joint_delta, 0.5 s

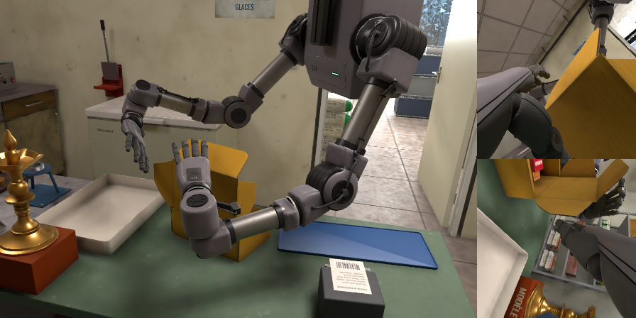R joints 38 2 72 61 -88 -135, 659 -103 190, 68 45 -58, -56 83 -1, 29, tips 55 104 74, 30 143 97, 5 153 102, -20 144 97, -44 120 88. L joints 21 9 60 -79 102 82, 458 89 210, -10 -84 -53, 6 53 -85, 96, tips 16 38 107, 29 -132 104, 5 -133 105, -19 -133 102, -45 -125 81. Torso joints 588. Base. Camera 630 992 607, -27 -90 -35, -96 28 3

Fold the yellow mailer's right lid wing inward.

R487487497465513462500t500500500i500499500m500499501r500500500l499502497 L500501500501500499500t500501499i500500500m500499500r500499499l500500500 B500500500
